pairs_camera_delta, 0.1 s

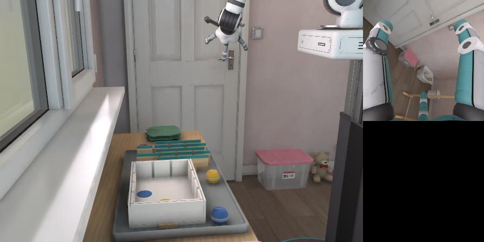R 202 -360 1482, 10 4 99, 99 -12 -9, 158, tips 0 -90 147, 85 -28 147, 53 73 147, -53 73 147, -85 -28 147. Base. Camera 1256, -1 -96 -27

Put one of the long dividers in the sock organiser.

position x=-1 y=+0 z=+0 rotation rx=+0.0 ry=+0.0 rz=+0.1 | base forward=+35 left=+4 turn_left=+0.0
